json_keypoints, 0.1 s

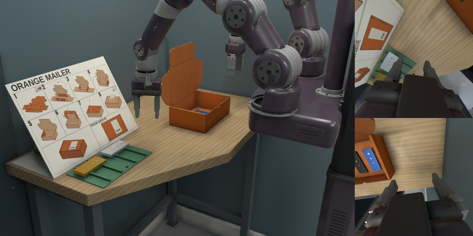R 379 -363 161, 0 0 -100, 2 -100 0, 94. L 490 153 115, 1 0 -100, -89 -45 -1, 56. Base. Camera -168 1107 582, 45 -80 -39, -87 -50 1
{"right": {"points": [378.6, -363.7, 281.2, 377.7, -306.2, 161.4, 380.0, -420.2, 161.0]}, "left": {"points": [488.8, 153.1, 234.6, 456.2, 135.7, 114.4, 523.8, 169.7, 114.9]}, "base": [0.0, 0.0, 0.000]}

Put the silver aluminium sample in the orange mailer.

{"right": {"points": [378.7, -363.4, 281.3, 377.8, -306.1, 161.4, 380.1, -420.0, 161.1]}, "left": {"points": [513.6, 206.5, 230.6, 478.8, 196.5, 110.1, 551.3, 218.3, 111.1]}}
